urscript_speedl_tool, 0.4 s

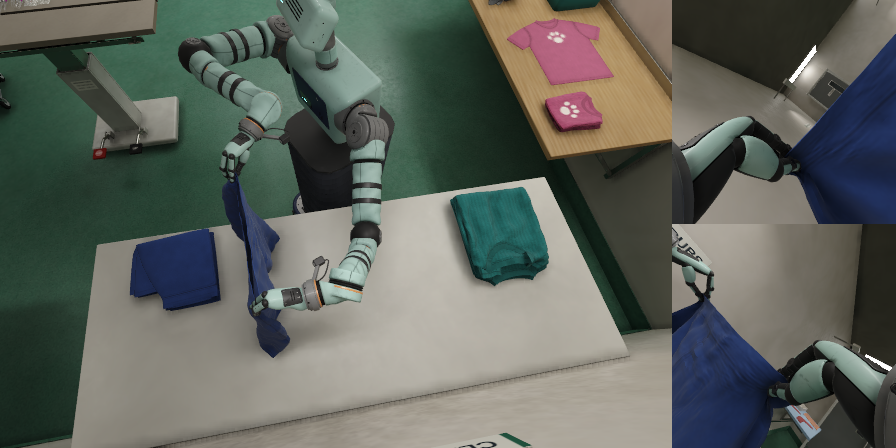R -268 691 407, -33 73 -60, -44 -68 -59, 0, tips 14 31 105, 19 42 105, 3 36 104. L -174 691 83, -73 64 -23, 62 77 14, 0, tips 16 -32 105, 19 -44 106, 4 -34 103. Base. Camera 1147, 0 93 37, 100 0 0

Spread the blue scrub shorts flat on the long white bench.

speedl(in_tool([0.001, -0.003, -0.002, 0.00, 0.00, 0.00]), a=5) # right
rq_move(255) # right
set_thumb([0.000, 0.000, 0.000]) # right
set_index([0.000, 0.000, 0.000]) # right
set_middle([0.000, 0.000, 0.000]) # right
speedl(in_tool([0.002, 0.003, -0.002, 0.00, 0.00, 0.00]), a=5) # left
rq_move(255) # left
set_thumb([0.000, 0.000, 0.000]) # left
set_index([0.000, 0.000, 0.000]) # left
set_middle([0.000, 0.000, 0.000]) # left
set_base([0.000, 0.000, 0.000])
